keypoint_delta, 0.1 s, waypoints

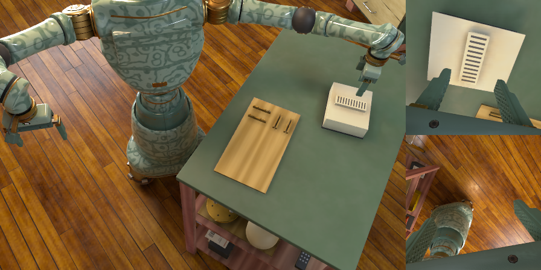R -443 864 551, 0 100 0, -98 0 -19, 110. L 558 967 841, -1 100 -3, -33 -3 -94, 63. Base. Camera 2014, 1 84 55, 100 -1 0

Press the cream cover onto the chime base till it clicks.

done
